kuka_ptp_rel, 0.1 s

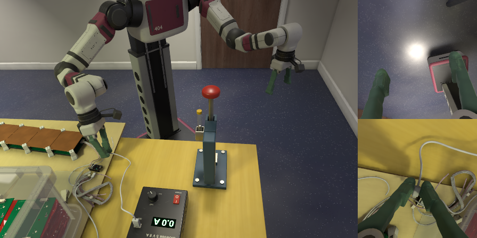R joints 2 60 106 57 -84 -38, 411 -478 44, 28 0 -96, 76 -61 22, 10. L joints 53 7 64 12 -115 14, 562 212 75, 0 0 -100, 0 -100 0, 100. Torso joints 680. Camera 1034 -562 609, -66 41 -63, 58 81 -9

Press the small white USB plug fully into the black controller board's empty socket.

R: PTP_REL {A1 2.75, A2 -1.78, A3 -3.54, A4 -1.08, A5 -0.88, A6 0.00}
R: GRIP(0.0)
L: PTP_REL {A1 0.03, A2 -0.04, A3 -0.05, A4 -0.04, A5 0.02, A6 0.00}
